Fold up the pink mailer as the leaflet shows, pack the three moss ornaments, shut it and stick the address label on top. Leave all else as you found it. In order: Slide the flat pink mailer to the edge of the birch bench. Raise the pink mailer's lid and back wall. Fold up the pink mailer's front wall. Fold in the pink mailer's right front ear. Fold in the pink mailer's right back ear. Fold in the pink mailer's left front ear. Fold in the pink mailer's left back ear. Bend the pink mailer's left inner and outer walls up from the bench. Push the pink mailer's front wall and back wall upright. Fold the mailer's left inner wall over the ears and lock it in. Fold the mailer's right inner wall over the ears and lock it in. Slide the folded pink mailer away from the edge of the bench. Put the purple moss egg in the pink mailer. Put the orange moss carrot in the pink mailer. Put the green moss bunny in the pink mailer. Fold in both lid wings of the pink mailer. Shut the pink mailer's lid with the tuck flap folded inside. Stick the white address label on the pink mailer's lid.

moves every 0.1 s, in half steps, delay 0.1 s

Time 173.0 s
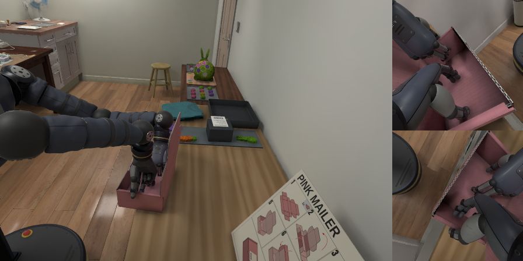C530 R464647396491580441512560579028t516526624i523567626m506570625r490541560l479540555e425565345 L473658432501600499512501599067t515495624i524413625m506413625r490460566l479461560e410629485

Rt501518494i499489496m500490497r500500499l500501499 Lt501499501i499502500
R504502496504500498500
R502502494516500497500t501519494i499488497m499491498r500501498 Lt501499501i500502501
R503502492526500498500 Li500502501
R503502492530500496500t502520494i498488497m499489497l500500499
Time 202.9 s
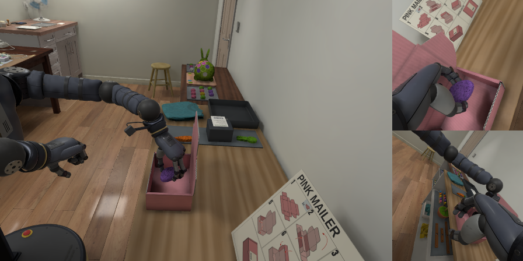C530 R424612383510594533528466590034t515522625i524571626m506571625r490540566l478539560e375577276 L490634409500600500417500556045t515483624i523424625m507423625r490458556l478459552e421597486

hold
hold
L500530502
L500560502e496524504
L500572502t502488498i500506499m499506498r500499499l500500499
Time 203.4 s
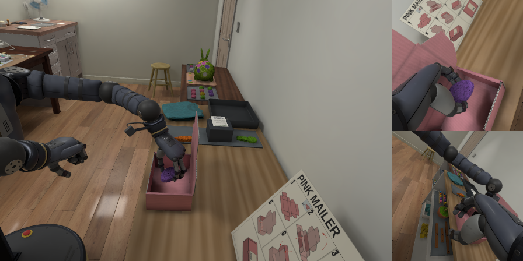C530 R424611383510594533528466590034t515522625i524571626m506571625r490540566l478539560e375577276 L490637410500600500417500556045t515483624i523424625m507423625r490458556l478459552e421598486

L500566500
L498558500
L498548500
L500538500
L500528500t500491499i500504500m500504500
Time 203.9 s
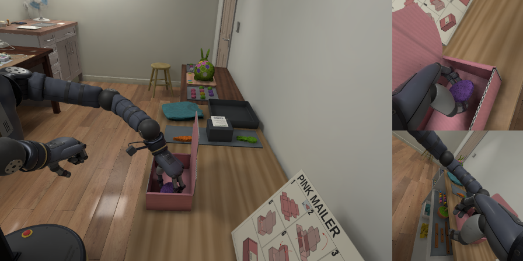C530 R424611383510594533528466590034t515522625i524571626m506571625r490540566l478539560e375577276 L489654410500600500417500556045t516484624i524424625m506423625r490457555l478458551e419606486

L500514500t500497500i500501500m500501500
L500504500t500501500i500499500m500499500
Lt500502500i500498500m500498500
Lt500503500i500497500m500497500
Lt500504500i500496500m500496500
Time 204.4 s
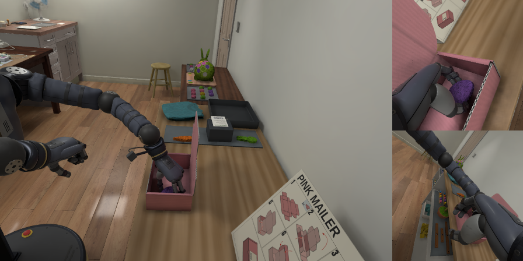C530 R424611383510594533528466590034t515522625i524571626m506571625r490540566l478539560e375577276 L490658410500600500417500556050t516486624i524422625m506421625r490457555l478458551e419608486

Lt500508500i500491500m500492500r500502503l500501504
Lr500502506l500501503
Lt500504500r500501504l501502506
Lr500501507l501501503
hold
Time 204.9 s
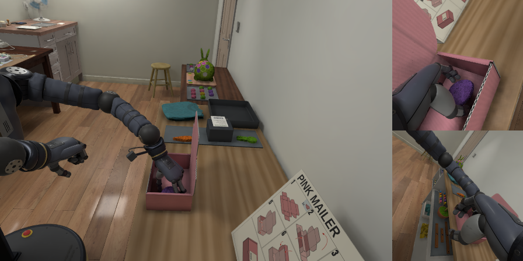C530 R424611383510594533528466590034t515522625i524571626m506571625r490540566l478539560e375577276 L490658410500600500417500556066t516494624i524413625m506413625r490459560l478460555e419608486

Ll500500502
Lr500500502
hold
Ll501500502
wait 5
L500474500
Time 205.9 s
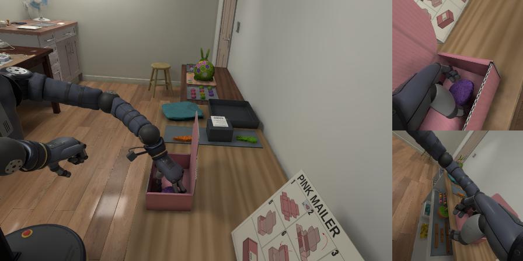C530 R424611383510594533528466590034t515522625i524571626m506571625r490540566l478539560e375577276 L490658410500600500417500556066t516494624i524413625m506413625r490460566l479461559e419608486

L500446500
L500420500e508454507
L498408504
L495408522
L491424544500502500500
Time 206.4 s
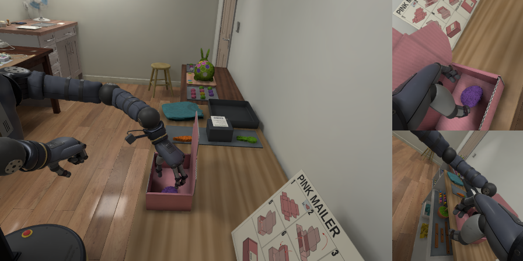C530 R424611383510594533528466590034t515522625i524571626m506571625r490540566l478539560e375577276 L489639411500600500417500556066t516494624i524413625m506413625r490460566l479461559e420600487

L485450569500504500500
L480476591500504500500i500501500m500501500
L479488599500504502500
L479490599500504502500t499498500e461498576
L479490597500506500500t499499500e457494573
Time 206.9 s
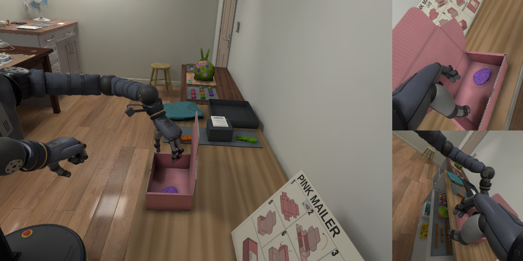C530 R424611383510594533528466590034t515522625i524571626m506571625r490540566l478539560e375577276 L485630430500600500419500558066t516494624i524413625m506413625r490460566l479461559e414596504

L479490599500506500500t500498500i500501500
L479490599t500499500m500501500
L477490599502504502500
L477490599
L478490597500504500500t500499500i500501500
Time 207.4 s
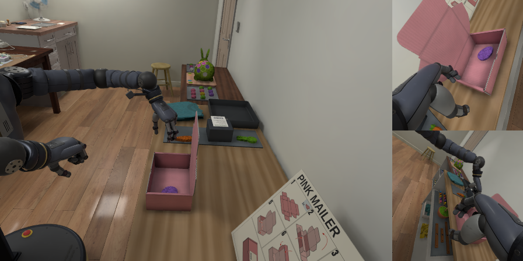C530 R424612383510594533528466590034t515522625i524571626m506571625r490540566l478539560e375577276 L478626460500600500422500562063t515492624i524414625m506414625r490460566l479461559e401596523

L472490594500506500500m500501500
L462490592500506500500e437490550
L448492585500504502500
L437492578500504502500t500499500i500501500
L427494569500504500500m500501500
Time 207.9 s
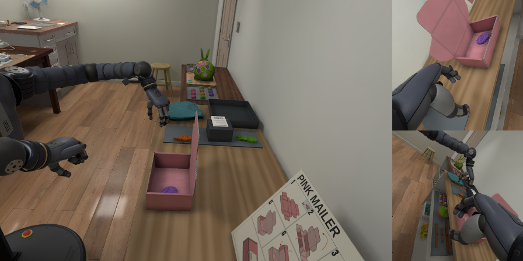C530 R424612383510594533528466590034t515522625i524571626m506571625r490540566l478539560e375577276 L467624485500600500425500566062t515491624i524415625m506415625r490460566l479461559e384594536

L422494563500504500500
L420494559500504502500
L420494559500504502500t500499500
L420494559500506502500i500501500m500501500
L418494559
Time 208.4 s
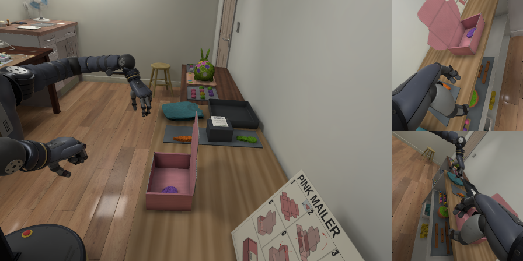C530 R424611383510594533528466590034t515522625i524571626m506571625r490540566l478539560e375577276 L445622502501600500427501569060t515490624i524416625m506416625r490460566l479461559e359591547

L418494561500504500500
L420494561500504500500t500499500
L420494559500504502500i500501500m500501500
L418494559500506502500e414482490
L418494559e417484484
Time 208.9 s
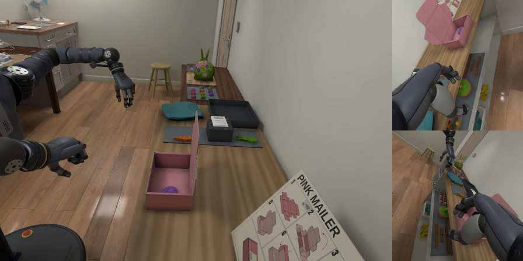C530 R424611383510594533528466590034t515522625i524571626m506571625r490540566l478539560e375577276 L422621519501600500430500572058t515490624i524417625m506417625r490460566l479461559e332582548

L420494559500504500500t500499500i500501500
L420496561500504502500m500501500
L424496555500504502500
L454496533
L485498511
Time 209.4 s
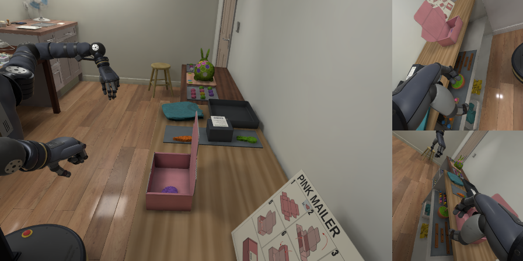C530 R424611383510594533528466590034t515522625i524571626m506571625r490540566l478539560e375577276 L400619534501600500433501574056t515489624i524418625m506418625r490460566l479461559e310578542

hold
hold
hold
hold
B500500504
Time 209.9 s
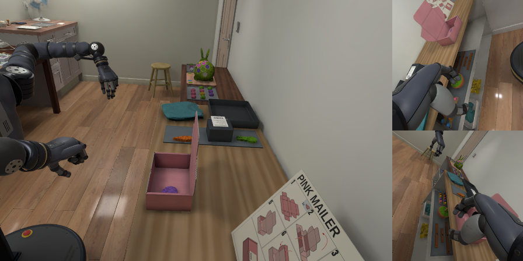C530 R424611383510594533528466590034t515522625i524571626m506571625r490540566l478539560e375577276 L400619534500600500433500574056t515489624i524418625m506418625r490460566l479461559e309578541

B500500515
B500500531
R500498502 L498500502 B500500546
B500500557
R500500502 L498500502 B500500565
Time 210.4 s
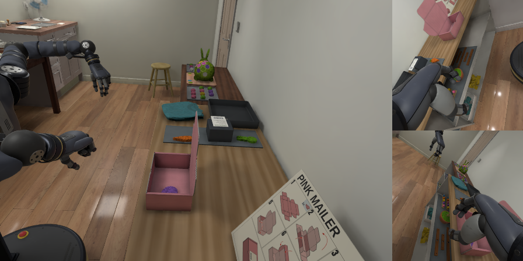C530 R427611394507594534519466592034t515522625i524571626m506571625r490540566l478539560e386577281 L386619541500600500425500567056t515489624i524418625m506418625r490460566l479461559e298578539

R500500502 B500500568
L498500500 B500500567
B500500562
B500500554
R500500498 B500500542
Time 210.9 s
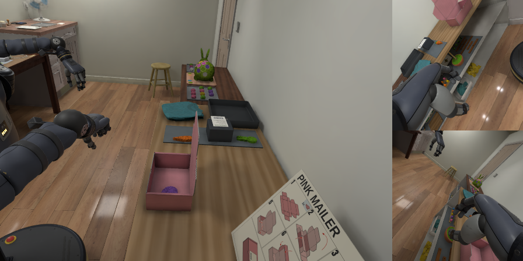C530 R427611419498594534495466594034t515522625i524571626m506571625r490540566l478539560e416576300 L350619552500600500411500546056t515489624i524418625m506418625r490460566l479461559e266578528

B500500527
L504498498 B500500511
R500500496 B506500501
L504500500 B518500499
B532500499
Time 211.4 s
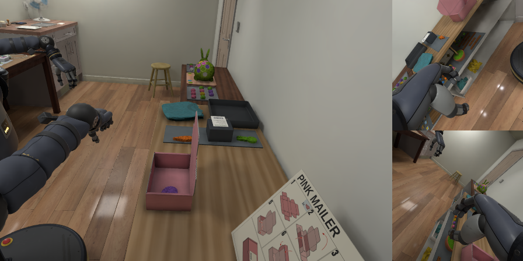C530 R427611426496594534489466593034t515522625i524571626m506571625r490540566l478539560e426576309 L342619554501600500408501540056t515489624i524418625m506418625r490460566l479461559e256578522

L508504505 B543500500
R508504505 B552500500
B557500500
B560500500
B559500500
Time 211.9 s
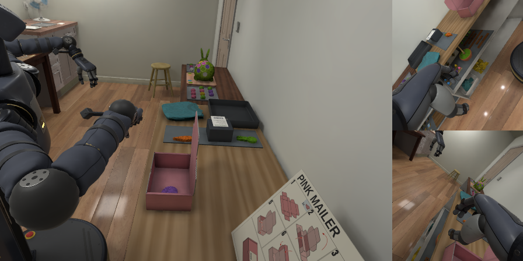C530 R452611439496594534489466593034t515522625i524571626m506571625r490540566l478539560e448577320 L367619566500600500408500540056t515489624i524418625m506418625r490460566l479461559e278578534

B555500500
B547500500
B537500500
B524500500
B511500499
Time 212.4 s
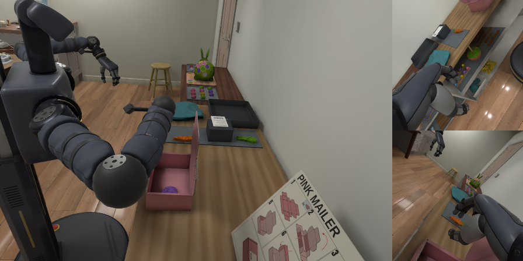C530 R476612451495594534489466593034t515522625i524571626m506571625r490540566l478539560e473577333 L390619578500600500408500540056t515489624i524418625m506418625r490460566l479461559e303578546

B502500496
B499500488
B499500478
L504500500500502500500 B500500468
L506500498 B500500459
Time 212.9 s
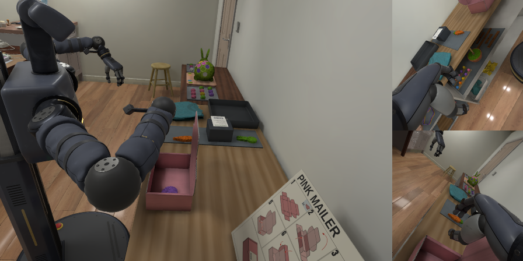C530 R477611446497594534493466594034t515522625i524571626m506571625r490540566l478539560e471577330 L398619578500600500410500544056t515489624i524418625m506418625r490460566l479461559e309578550

R502500498 B500500451
B500500444
L500500500 B500500438
R500500498 L502500500 B500500432
B500500427
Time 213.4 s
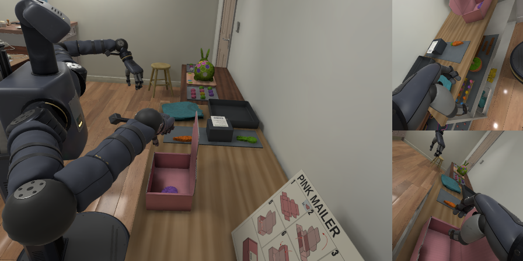C530 R477611425504594534513466593034t515522625i524571626m506571625r490540566l478539560e449577314 L428619570500600500422500563056t515489624i524418625m506418625r490460566l479461559e334578561

B500500424
B500500422
B500500421
B500500421
B500500423
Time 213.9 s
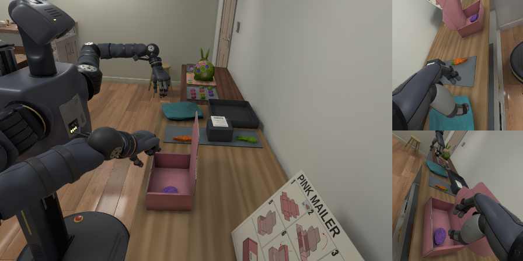C530 R470611395514594531540466585034t515522625i524571626m506571625r490540566l478539560e411577298 L466619549500600500444500583056t515489624i524418625m506418625r490460566l479461559e373578568

B500500426
B500500430
B500500435
B500500441
B500500448
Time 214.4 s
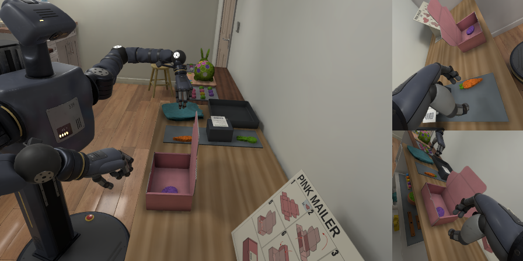C530 R456611371522594526561466571034t515522625i524571626m506571625r490540566l478539560e371577293 L493619520500600500468500595056t515489624i524418625m506418625r490460566l479461559e410578564

B500500456
R500500502 B500500465
L500500502 B500500474
B500500484
R502500502 L498500504 B500500493
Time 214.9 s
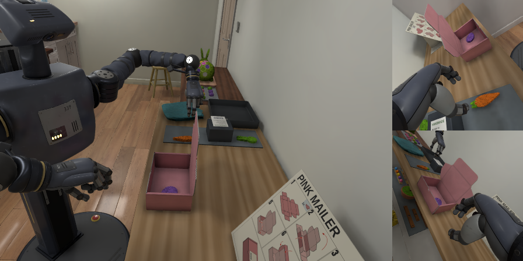C530 R446611361526594523571466562034t515522625i524571626m506571625r490540566l478539560e349577296 L504619503500600500482500598056t515489624i524418625m506418625r490460566l479461559e430578557

hold
hold
hold
L491540507500498500500
L483580515500494500500
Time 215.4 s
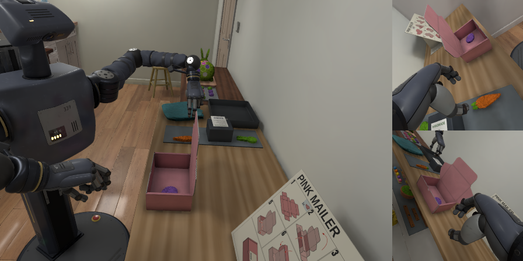C530 R446611361526594523571466561034t515522625i524571626m506571625r490540566l478539560e348577296 L504620503500600500482500598056t515489624i524418625m506418625r490460566l479461559e431578556

L485594513
L491588507500498500500
L496556504
L500518500
hold
